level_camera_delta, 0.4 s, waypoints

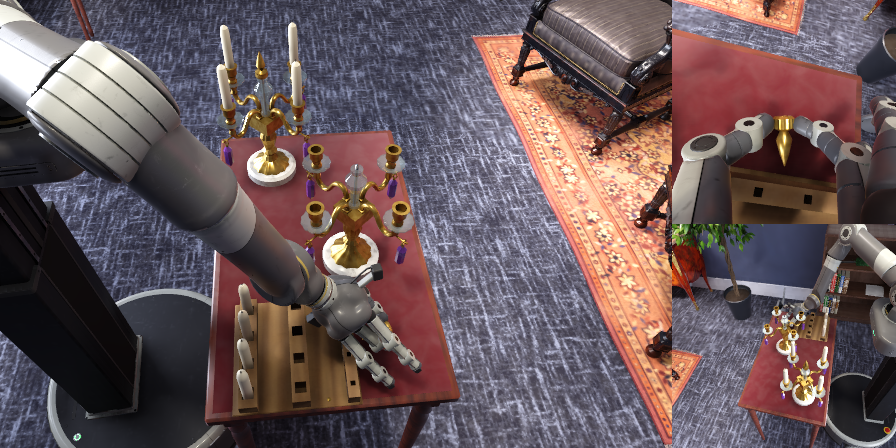R 109 872 455, 65 76 7, 23 -12 -96, 20, tips 0 -23 175, 30 102 173, 0 20 177, -30 100 174. Base. Camera 917, 2 78 63, 100 -2 0

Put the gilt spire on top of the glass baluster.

R515480480456453496485t500506498i500500499m500492497r500497502 B500500500
